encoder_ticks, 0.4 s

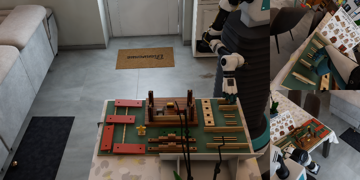R joints -19 14 119 -1 -65 23, 342 -303 91, 0 0 -100, 97 -25 0, 21, tips 15 29 124, 24 65 126, 7 65 125, -10 40 66, -21 39 59. Torso joints 440. Base. Camera 1407 -979 1254, -75 9 -66, 20 98 -9
1828,2202,3407,2037,1308,2313,21,15,29,124,24,65,126,7,65,125,-10,40,66,-21,39,59,440,0,0,2048

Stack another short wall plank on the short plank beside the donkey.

1827,2185,3376,2018,1342,2314,21,15,29,124,24,65,126,7,65,125,-10,40,66,-22,39,58,440,0,0,2048
